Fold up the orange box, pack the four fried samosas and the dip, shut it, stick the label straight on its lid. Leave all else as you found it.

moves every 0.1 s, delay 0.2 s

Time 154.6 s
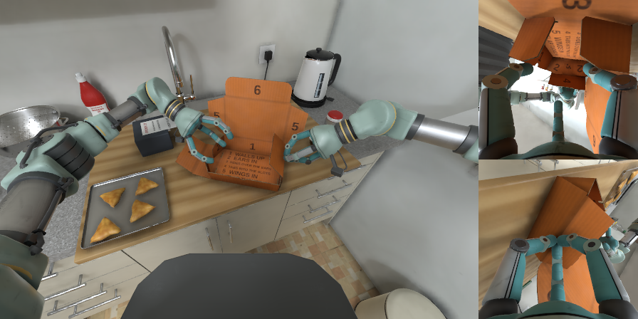C547 R533604351426566513435425512004t500488644i509503643m491502643e623555290 L483600358577551463504555583087t500552647i545474647m455474646e406571316 E500547

Rt500523485i473485477m527486478
Rt500517489i479488483m521489483
Rt500511494i486492490m514493490
Rt500504497i493497496m506497496
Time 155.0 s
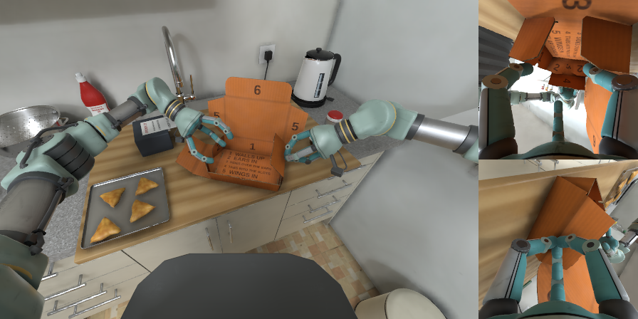C547 R533604351426566513435425512000t500491643i505501641m495501641e623555290 L483600358577551463504555583087t500552646i545474647m455474646e406571316 E500547

Rt500498501i501501501m499501501
Rt500495502i505503503m494504503
Ri505503503m495503503
Rt500501500i499500500m500501500 Lt500501501
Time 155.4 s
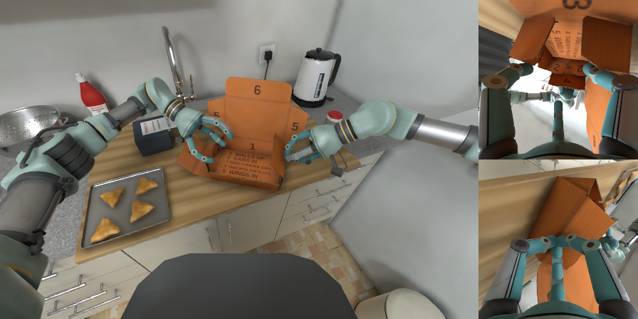C547 R533604351426566513435425512000t500489643i507501642m493501642e623555290 L483600358577551463504555583087t500552646i545474647m455474646e406571316 E500547

Rt500513493i486492490m514492491
Rt500522487i474486479m525486480
Rt500520487i476487479m524487480
Rt500514491i482491486m517491486
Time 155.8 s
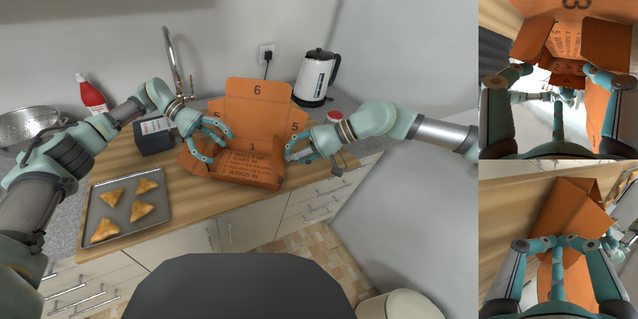C547 R533604351426566513435425512000t500491643i506501642m494501642e623555290 L483600358577551463504555583087t500552647i545474647m455474646e406571316 E500547

Rt500508495i490494493m510495493
Rt500501499i497499499m502499499
Rt500495502i505503503m494503503
Rt500495502i506503503m494503503 Lt500501499
Ri505502502
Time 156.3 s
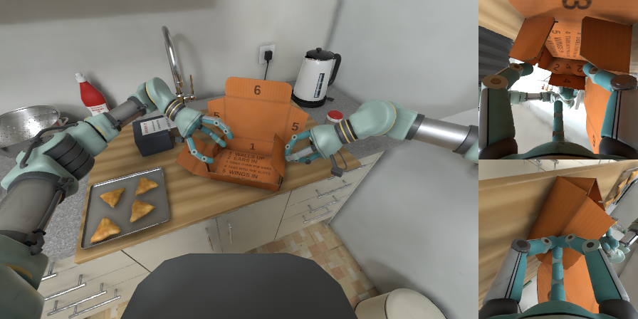C547 R533604351426566513435425512000t500491643i506501642m494501642e623555290 L483600358577551463504555583087t500552647i545474647m455474646e406571316 E500547

Rt500507497i492496495m508496496
Rt500518490i479489484m521489485
Rt500523486i473486477m527486478
Rt500517489i479489483m521489483
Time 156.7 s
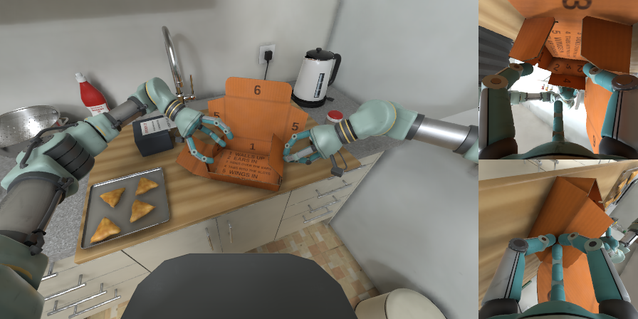C547 R533604351426566513435425512005t500487644i509503644m491503643e623555290 L483600358577551463504555583087t500552646i545474647m455474646e406571316 E500547

Rt500511494i486492490m514492490
Rt500504497i493496496m506496496
Rt500498501i501501501m498501501
Rt500494502i505503503m494503503 Lt500501501
hold
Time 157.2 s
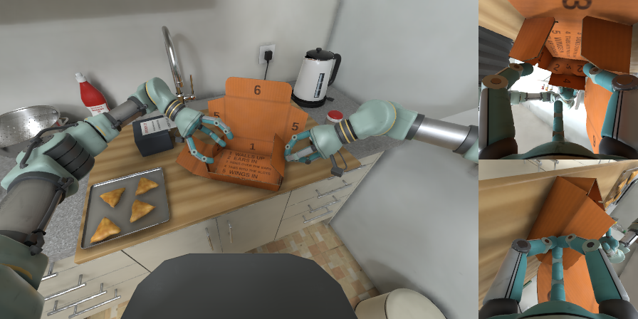C547 R533604351426566513435425512000t500491643i506501642m495501641e623555290 L483600358577551463504555583087t500552646i545474647m455474646e406571316 E500547

Rt500498501
Rt500509496i490495494m509495495
Rt500520489i478488483m521488484
Rt500523486i473486477m526486478
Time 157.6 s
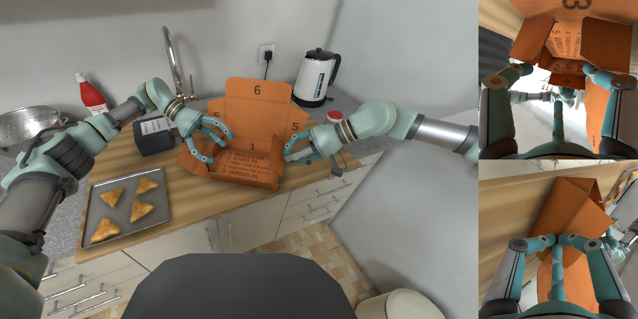C547 R533604351426566513435425512007t500486645i510503644m491503643e623555290 L483600358577551463504555583087t500552647i545474647m455474646e406571316 E500547

Rt500517489i479489483m521489483
Rt500510494i487493491m513493491
Rt500504498i494496497m506497497
Rt500497501i502501502m498501502 Lt500502499
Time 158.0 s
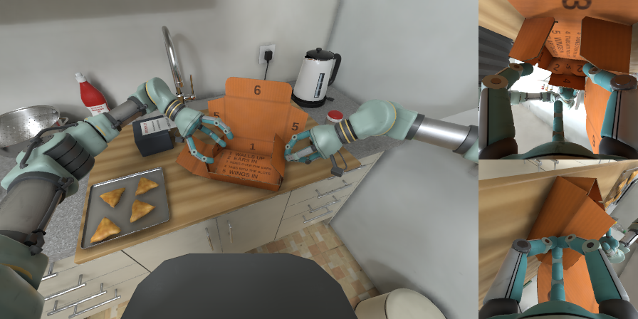C547 R533604351426566513435425512000t500492643i505501641m494501641e623555290 L483600358577551463504555583087t500552647i545474647m455474646e406571316 E500547

Rt500495502i505503503m494503503
hold
Rt500502499i498499499m501499499 Lt500501500
Rt500513493i484491489m515492490
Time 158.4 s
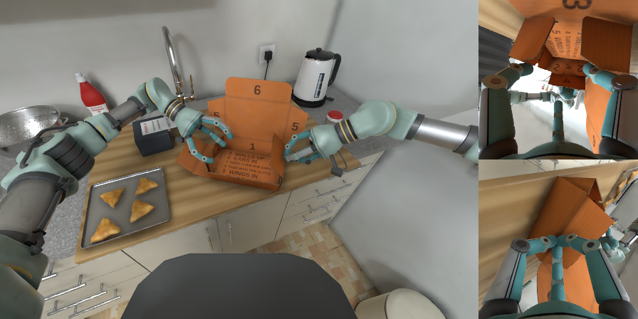C547 R533604351426566513435425512002t500489644i507502643m493502643e623555290 L483600358577551463504555583087t500552646i545474647m455474646e406571316 E500547

Rt500523486i474485477m526486478
hold
Rt500513492i483491487m517491487
Rt500507496i490495494m509495494
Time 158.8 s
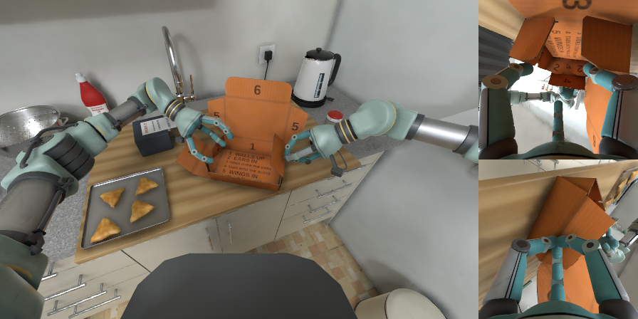C547 R533604351426566513435425512000t500492643i505501642m494501641e623555290 L483600358577551463504555583087t500552646i545474647m455474646e406571316 E500547

Rt500500499i498499499m502499499
Rt500494502i506503503m494503503
hold
hold
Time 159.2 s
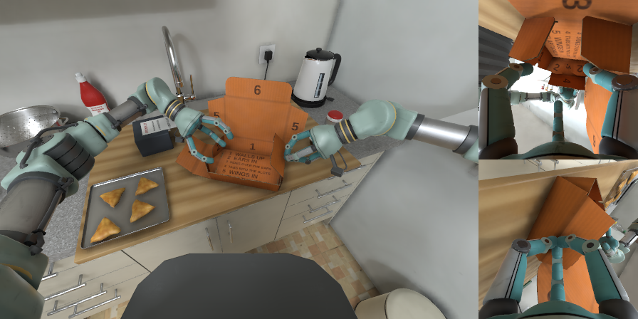C547 R533604351426566513435425512000t500491643i505502642m494501642e623555290 L483600358577551463504555583087t500552646i545474647m455474646e406571316 E500547

Rt500509495i489494493m510495494
Rt500520488i477488482m523488483 Lt500501501
Rt500523486i473486477m527486478
Rt500516490i480489484m520489484
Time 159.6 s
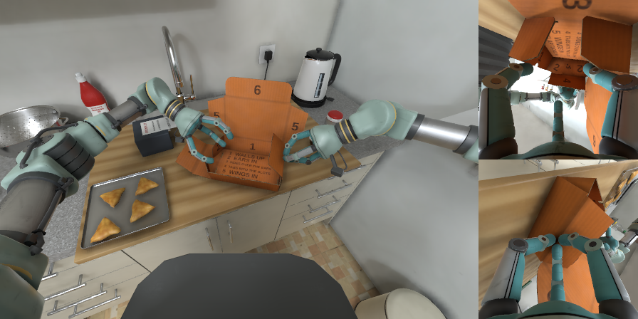C547 R533604351426566513435425512005t500488644i509503643m491503643e623555290 L483600358577551463504555583087t500552646i545474647m455474646e406571316 E500547

Rt500510495i487493491m513493491
Rt500503498i494497497m506497497
Rt500497502i502501502m498501502
Rt500494502i506503503m494503503 Lt500501499
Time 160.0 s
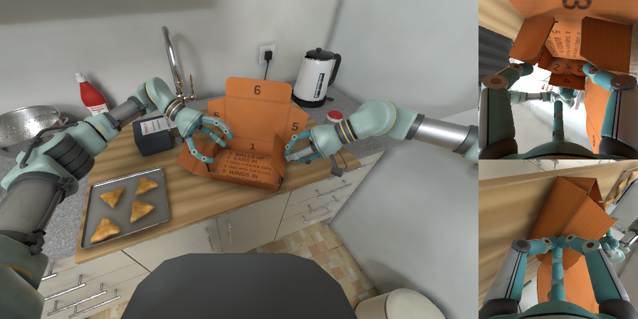C547 R533604351426566513435425512000t500492642i505501641m494501641e623555290 L483600358577551463504555583087t500552647i545474647m455474646e406571316 E500547

L498499499500503500500
Rt500499500i502501501m497501501 L496499499501507499500
Rt500511495i487493492m512494493 L496500498502508498500
Rt500521488i476486481m524487482 L497501497504505497500
